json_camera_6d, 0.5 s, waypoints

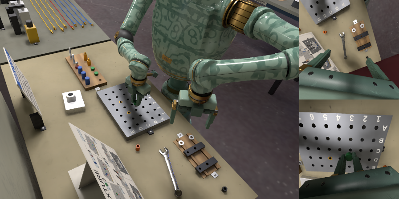R -63 9 1048, -12 71 69, 74 53 -42, 20. L 136 77 771, -9 71 70, 99 13 -1, 110. Base. Camera 1681, 10 -71 -69
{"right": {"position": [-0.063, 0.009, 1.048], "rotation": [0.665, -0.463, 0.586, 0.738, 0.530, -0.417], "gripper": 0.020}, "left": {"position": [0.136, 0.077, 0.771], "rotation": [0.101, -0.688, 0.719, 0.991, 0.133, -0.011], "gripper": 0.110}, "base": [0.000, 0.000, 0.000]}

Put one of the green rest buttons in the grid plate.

{"right": {"position": [-0.061, 0.023, 1.058], "rotation": [0.664, -0.460, 0.589, 0.739, 0.524, -0.424], "gripper": 0.010}, "left": {"position": [0.136, 0.076, 0.771], "rotation": [0.101, -0.688, 0.719, 0.991, 0.134, -0.011], "gripper": 0.110}, "base": [0.000, 0.000, 0.000]}
